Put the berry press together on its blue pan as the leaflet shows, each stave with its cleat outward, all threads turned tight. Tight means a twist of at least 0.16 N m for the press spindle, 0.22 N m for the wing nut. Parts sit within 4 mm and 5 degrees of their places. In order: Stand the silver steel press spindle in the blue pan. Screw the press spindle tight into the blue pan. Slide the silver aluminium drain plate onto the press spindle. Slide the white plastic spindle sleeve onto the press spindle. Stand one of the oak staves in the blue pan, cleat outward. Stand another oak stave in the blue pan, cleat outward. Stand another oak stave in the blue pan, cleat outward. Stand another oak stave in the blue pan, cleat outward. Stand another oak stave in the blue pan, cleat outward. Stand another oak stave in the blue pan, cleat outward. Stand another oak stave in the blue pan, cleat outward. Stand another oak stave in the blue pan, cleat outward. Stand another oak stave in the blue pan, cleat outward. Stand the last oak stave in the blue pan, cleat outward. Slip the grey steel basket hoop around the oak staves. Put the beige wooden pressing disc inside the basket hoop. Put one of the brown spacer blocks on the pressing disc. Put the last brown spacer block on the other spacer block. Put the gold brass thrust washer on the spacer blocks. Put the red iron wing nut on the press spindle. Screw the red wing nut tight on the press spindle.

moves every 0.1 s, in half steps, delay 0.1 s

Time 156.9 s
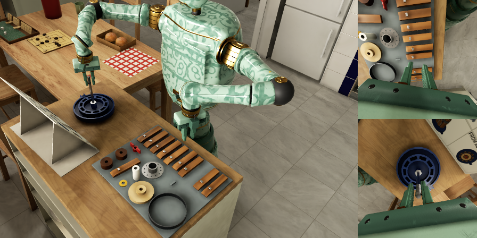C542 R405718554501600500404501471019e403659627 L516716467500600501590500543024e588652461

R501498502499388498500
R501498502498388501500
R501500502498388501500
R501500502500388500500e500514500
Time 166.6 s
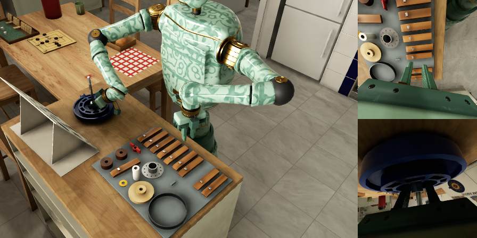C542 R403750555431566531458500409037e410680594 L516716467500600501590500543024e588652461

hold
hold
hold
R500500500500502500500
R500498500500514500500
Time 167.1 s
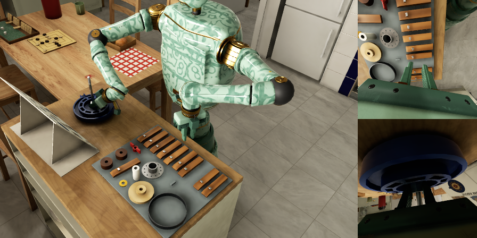C542 R403750555431566531458500409026e410680595 L516716467500600501590500543024e588652461

R501498502500522500500
R501498502500518500500
hold
hold
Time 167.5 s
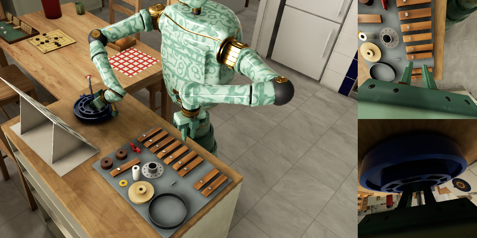C542 R403750555435566539449500414026e411679592 L516716467500600501590500543024e588652461

hold
hold
R500498500
hold
hold
R500498500500502500514
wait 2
R500500500
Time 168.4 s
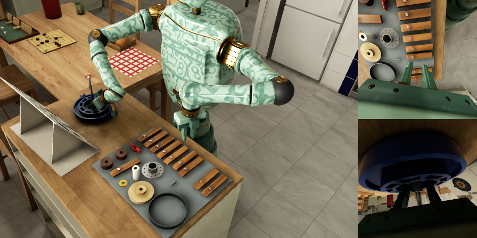C542 R403750555435566539448500414040e411679592 L516716467500600501590500543024e588652461

R507492497 L508500494
R521480488 L521500482
R530464480500496500500 L536498467
R531452475500488500500 L551498451
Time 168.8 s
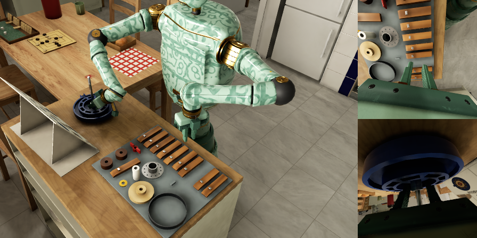C542 R404748554435566539448500414040e411677590 L518716466500600501590500543024e590652462

R532454468500478500500 L552498449
R534470454500468500500 L541498460
R541486440500462500503 L524500476
R544494432501460502500
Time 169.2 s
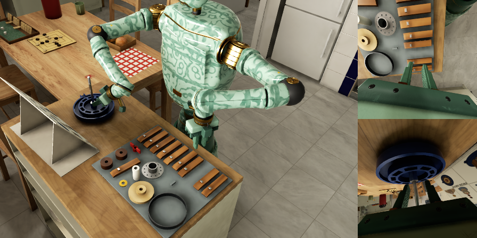C542 R411740547430566529461499408040e413671585 L527716456500600501590500543024e599655465

R547498429501462502500
R550500430500462500500
R552500429500460500503
R552500429500460500500
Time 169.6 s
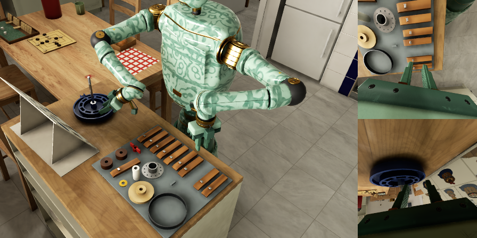C542 R421739532425565509488500401043e418675577 L529716455500600501590500543024e600656466

R552500429500460500500
R553500428500460500500
R553500428498460501503
R553500428498460501500
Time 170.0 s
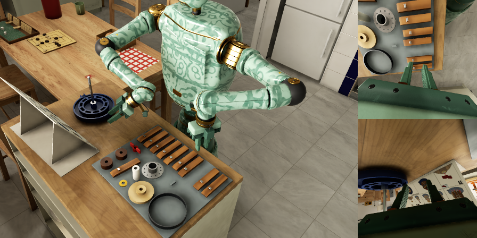C542 R432739517425565488516500401046e423680572 L529716455500600501590500543024e600656466

R553500428500460500500
R553500428500460500500
R554500430499460498500
R556500429499458498500
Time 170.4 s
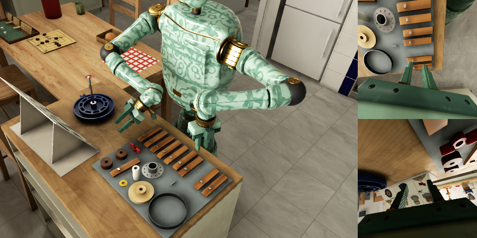C542 R443739502431565467543500410049e429684567 L529716455500600501590500543024e600655466

R556498429498458501504
R556498429498460501500
R556500429499460498505
R557500431499460498500
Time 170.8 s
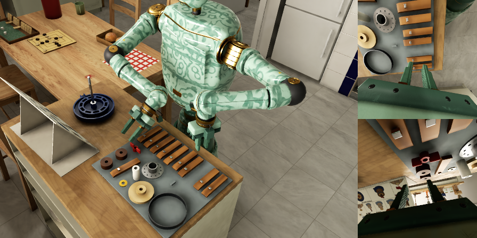C542 R455739487443564449567500426049e435683562 L529716455500600501590500543024e600655466

R557498431500460500506
R557498431500460500500
R557498431499460498507
R556500434497460499500
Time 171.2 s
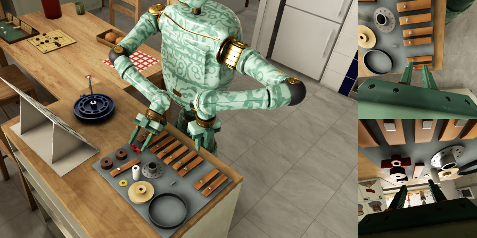C542 R468739473459565436585501447055e441681557 L529716455500600501590500543024e600655466

R553504437497460499500
R551508442499460498500
R538516457500464500500
R521522478500474500500
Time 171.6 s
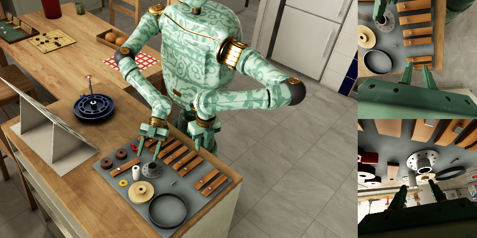C542 R479740460479564427596500473056e447680554 L529716455500600501590500543024e600655466

R506522495499484498500
R500512500
hold
hold
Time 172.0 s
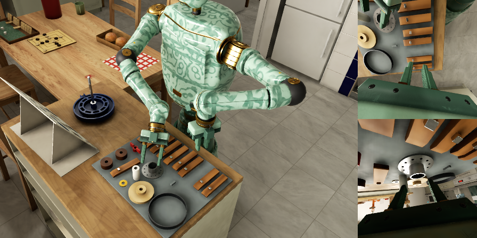C542 R482744457489564424599500485056e448682554 L529716455500600501590500543024e600656466

hold
R504510505500498500500
R510522507
R511528504500498500500
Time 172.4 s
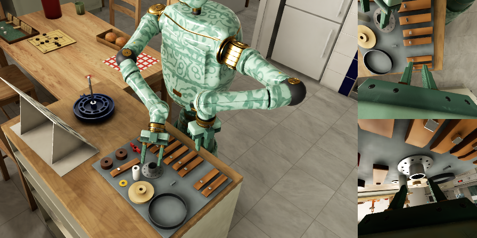C542 R482745457489564424599500486056e449682554 L529716455500600501590500543024e600655466

R508528503
R501526502
R499522503
R501514502
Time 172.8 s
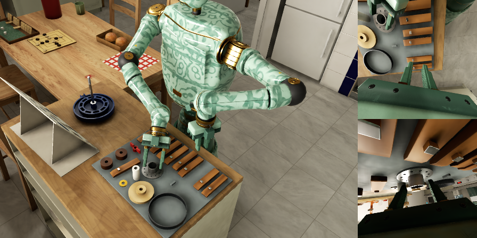C542 R484750458490564424599500487056e451686554 L529716455500600501590500543024e600656466

hold
hold
R500498500501500502460
R498498501500500500460
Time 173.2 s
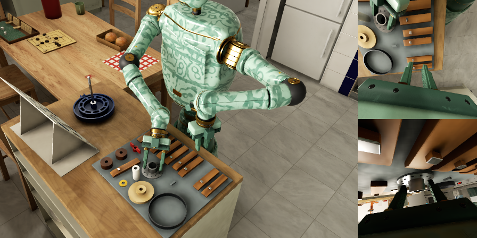C542 R484752458490564424599500487056e451687554 L529716455500600501590500543024e600656466

R500498500500500500460
R501500502500500500490
R501496502500500500490
R501478502500500500490
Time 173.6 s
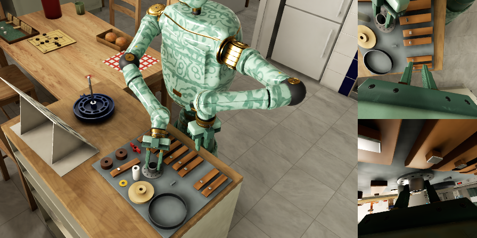C542 R484752458490564424599500487038e451687554 L529716455500600501590500543024e600656466

R499454503e482466495
R491426509498504501500e471448498
R479412522500510500500
R458418547500522500500
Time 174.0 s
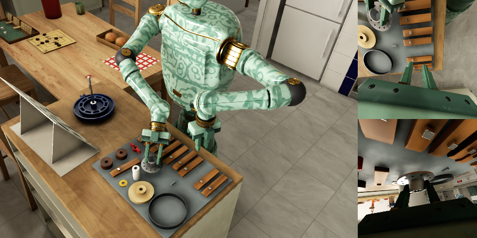C542 R483742459488564424599500485038e448681554 L529716455500600501590500543024e600656466

R438436572500534500500
R427452581500540500500
R424458584500540500500
R423462587500540500500
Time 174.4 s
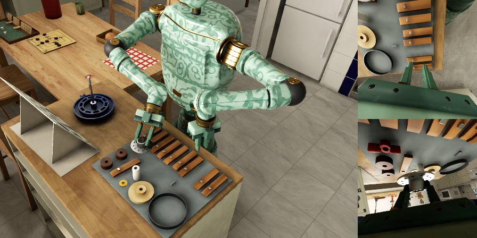C542 R470729473472564429593500463038e436673559 L529716455500600501590500543024e600656466

R422462590500542500500
R423462589500542500500
R422460590500544500500e462466537
R422460591503544501500e462458539
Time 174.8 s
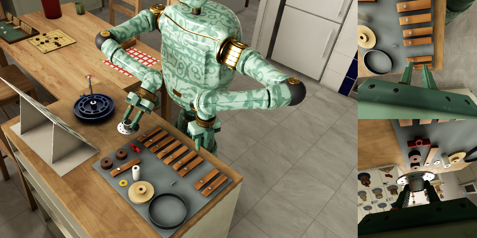C542 R454721491454564439579499438038e425669568 L529716455500600501590500543024e600656466

R424460591503542501500e467456539
R422460591500542500500e470452542
R423462593500544500500e470448546
R425460592500544500500
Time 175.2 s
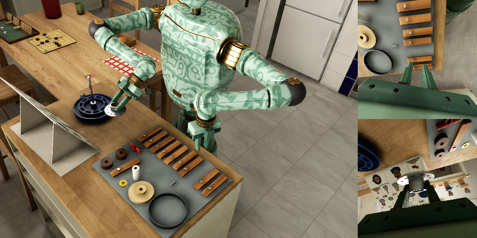C542 R438713510438565455558499418038e417660577 L529716455500600501590500543024e600656466

R425460592500544500500
R425460592502542499500
R426460594502542499500
R427460596500544500500
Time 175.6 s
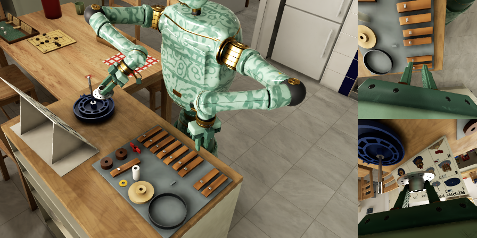C542 R422705528428565475532499405038e412649588 L529716455500600501590500543024e600656466

R429462595500544500500
R431466592502544499500
R437476585502542499500e492474561
R453510562501536502500
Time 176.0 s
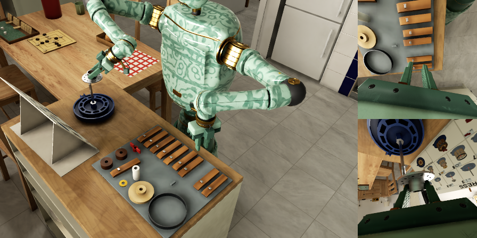C542 R410699545425565494506499400038e409638602 L529716455500600501590500543024e600656466

R473550538501526502500
R489580516501514502500
R497590503
R500594500
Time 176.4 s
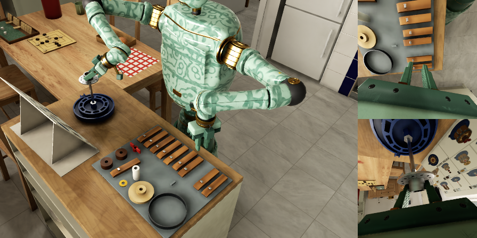C542 R403710554424565510487500401038e408642604 L529716455500600501590500543024e600656466

R499594503
R501596502e493574485
R501592502e498574486
R501576502e501562488
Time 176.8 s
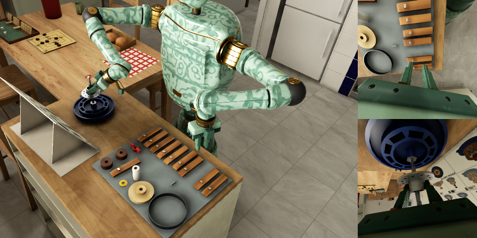C542 R403729554425565510487500401038e406655599 L529716455500600501590500543024e600656466

R501556502
R501530502
hold
hold
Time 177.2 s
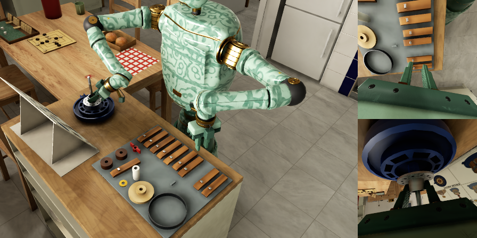C542 R403740554425565509487499401038e407665598 L529716455500600501590500543024e600656466

R502498499
hold
R503504501502500499500
R503508501
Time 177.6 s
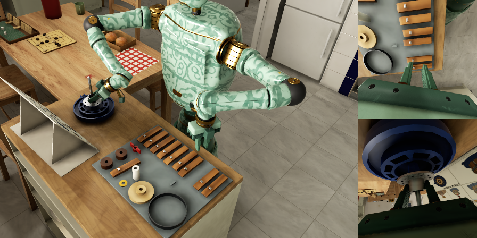C542 R403740554425565509487499401038e407665598 L529716455500600501590500543024e600656466

R503510501502500499500
R501510502
R501512502
R501512502
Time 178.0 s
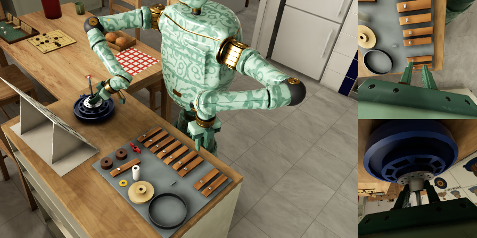C542 R403742554425566510487501401038e407666597 L529716455500600501590500543024e600656466

R500510500
R500510500
R500510500
R501510502
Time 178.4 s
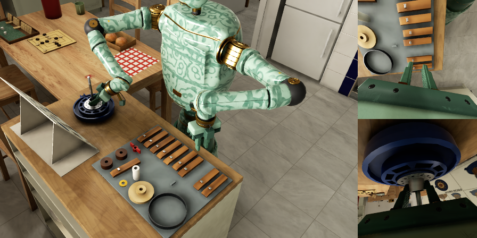C542 R403745554425566510487500401038e407668597 L529716455500600501590500543024e600656466

R501510502
R503512501
R502512499
R500510500
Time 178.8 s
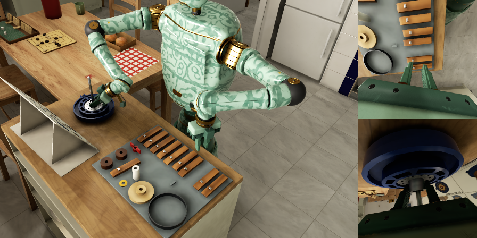C542 R403747554425566510487501401038e407670596 L529716455500600501590500543024e600656466

R500510500
R501510502
R501508502
hold
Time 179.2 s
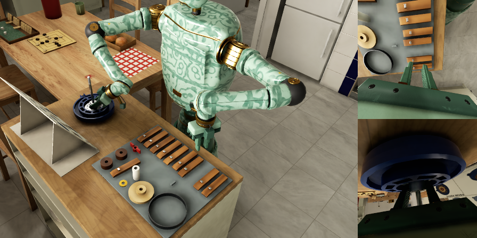C542 R403750554425566510487500401038e408672596 L529716455500600501590500543024e600656466

hold
R500500500500500500513
hold
hold
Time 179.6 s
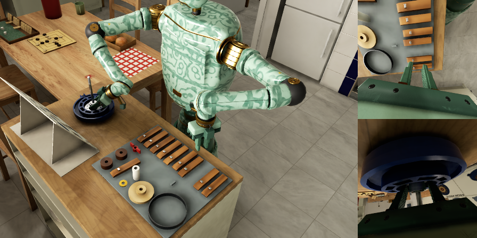C542 R403750554425565510487500401051e408672596 L529716455500600501590500543024e600656466

hold
R504496500
R519484498
R532470492500498500500
R536454486500492500500
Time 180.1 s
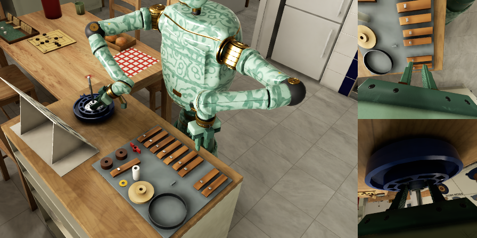C542 R405748554425565510487500401051e408671595 L529716455500600501590500543024e600656466

R536448473502482499500
R539460445502472499500
R543476420500466500500
R548486402500462500500
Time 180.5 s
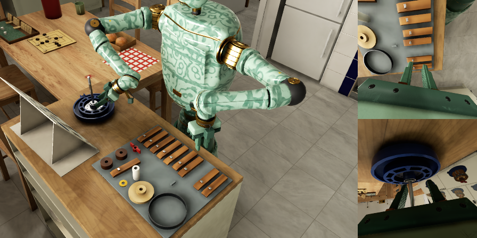C542 R413739545425566499503501400051e409665591 L529716455500600501590500543024e600656466

R551492398502460499500
R551494398500460500500
R552494396499458498497
R553492398499460498497
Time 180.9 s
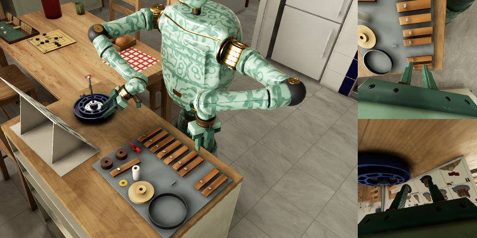C542 R424737524428566478530501405049e415668581 L529716455500600501590500543024e600656466

R555492397499460498500
R555492397499458498500
R555492397499458498500
R556492399499460498500
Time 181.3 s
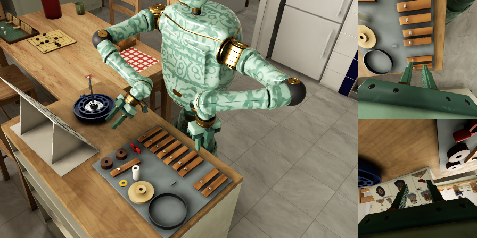C542 R435736503438567459556501417048e421670573 L529716455500600501590500543024e600656466

R556492399499458498500
R556492399499458498500
R556492400499458498500
R558492400497458499500
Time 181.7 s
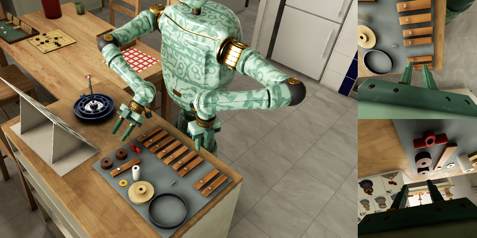C542 R447734482452567444577501436048e428671565 L529716455500600501590500543024e600656466

R556492400497458499500
R556492400499460498500
R557492402499460498500e555498462
R555496408499458498500
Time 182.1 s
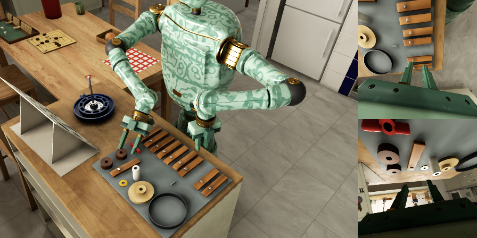C542 R459733461470568433592501460048e437672558 L529716455500600501590500543024e600656466

R548504422499462498500
R530516449497470499500
R514522478498480501500
R502518495498488501500
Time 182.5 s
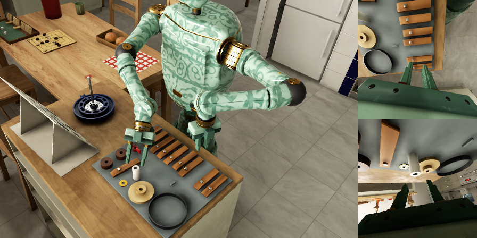C542 R468735447487567427599500483048e449674552 L529716455500600501590500543024e600656466

hold
R498500501
hold
R500502500
R501516502
